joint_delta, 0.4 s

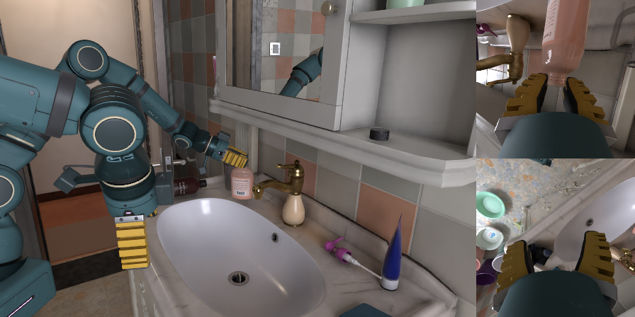R joints -21 32 10 92 -8 62 14, 505 65 218, -7 27 -96, -35 89 28, 72. L joints 57 21 4 101 107 30 -142, 513 643 154, 88 23 -42, -26 97 -1, 23. Torso joints 59. Camera 756 -312 481, -25 92 -31, 96 26 0

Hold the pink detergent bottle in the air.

R620538574472566473260499 L508390486648460528486483
